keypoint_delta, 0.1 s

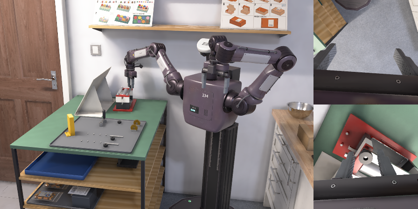R -187 638 2278, 0 100 0, 55 0 -84, 42. L 275 395 1392, 0 100 0, 72 0 -70, 110. Base. Camera 779, 1 33 95, 100 -2 0

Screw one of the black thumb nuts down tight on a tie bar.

R500500500500500501499501501 L500500500499500500499500500 B500500500
